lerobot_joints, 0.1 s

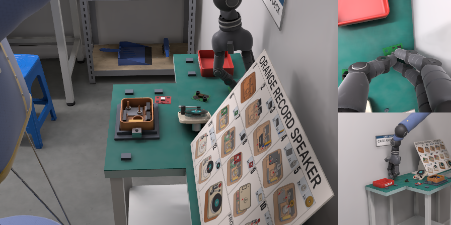R joints 130 -6 -132 98 -45 24 -154, 755 159 828, 17 -4 -98, 95 -24 18, 0, tips 0 -7 175, 15 9 177, -15 6 177. Torso joints 482. Camera 510 -900 1505, 4 81 -59, 100 -5 0
{"j1.pos": 129.6, "j2.pos": -5.9, "j3.pos": -131.7, "j4.pos": 98.0, "j5.pos": -44.7, "j6.pos": 24.0, "j7.pos": -154.1, "grip.pos": 0, "thumb_x.pos": 0.0, "thumb_y.pos": -6.9, "thumb_z.pos": 175.0, "index_x.pos": 15.2, "index_y.pos": 9.1, "index_z.pos": 177.4, "middle_x.pos": -15.2, "middle_y.pos": 6.3, "middle_z.pos": 177.2, "t1.pos": 482.1}

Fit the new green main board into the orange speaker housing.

{"j1.pos": 129.7, "j2.pos": -5.9, "j3.pos": -131.7, "j4.pos": 98.0, "j5.pos": -44.7, "j6.pos": 24.0, "j7.pos": -154.1, "grip.pos": 0, "thumb_x.pos": 0.0, "thumb_y.pos": -2.5, "thumb_z.pos": 173.1, "index_x.pos": 15.2, "index_y.pos": 4.1, "index_z.pos": 175.4, "middle_x.pos": -15.2, "middle_y.pos": 3.6, "middle_z.pos": 176.2, "t1.pos": 482.1}
